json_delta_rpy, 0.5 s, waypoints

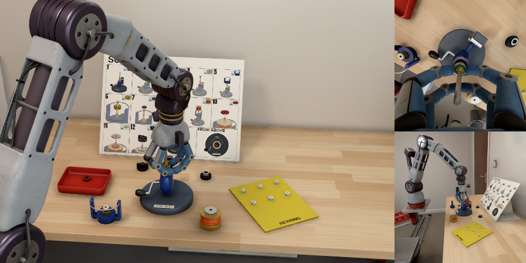R 749 -267 103, -1 4 -100, 58 -82 -4, 17, tips 19 -16 130, 18 17 131, -18 6 130, -18 -6 130. Camera -517 -414 952, 87 5 -50, 7 -100 1

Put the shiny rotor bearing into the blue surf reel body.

{"arm": {"position": {"x": 0.1, "y": 0.0, "z": -12.5}, "grip": 0.02, "thumb": {"thumb_x": -1.0, "thumb_y": 2.0, "thumb_z": 0.0}, "index": {"index_x": 0.0, "index_y": -4.9, "index_z": -2.4}, "middle": {"middle_x": 0.0, "middle_y": -2.4, "middle_z": -1.8}, "ring": {"ring_x": 0.0, "ring_y": 2.4, "ring_z": -1.8}}}
